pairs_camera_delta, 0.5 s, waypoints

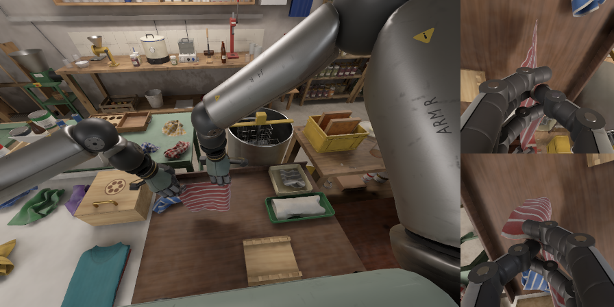R -28 97 581, 9 64 77, -8 77 -63, 0, tips 0 -6 145, 23 -5 144, 0 10 150, -23 -6 144. L -197 133 577, 29 54 79, -25 -75 61, 0, tips 0 6 145, 23 5 144, 0 -9 150, -23 4 144. Base. Camera 780, 0 -69 -73

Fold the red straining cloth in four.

R: position x=+2 y=+11 z=+5 rotation rx=-3.6 ry=-5.0 rz=-9.4 thumb thumb_x=+0 thumb_y=+10 thumb_z=-5 index index_x=+0 index_y=+1 index_z=+0 middle middle_x=+0 middle_y=-15 middle_z=-6 ring ring_x=+0 ring_y=+1 ring_z=+0 | L: position x=-5 y=-5 z=-10 rotation rx=-4.7 ry=+2.5 rz=+7.9 thumb thumb_x=+0 thumb_y=-11 thumb_z=-5 index index_x=+0 index_y=+0 index_z=+0 middle middle_x=+0 middle_y=+14 middle_z=-5 ring ring_x=+0 ring_y=+1 ring_z=+0 | base forward=+0 left=+0 turn_left=+0.0
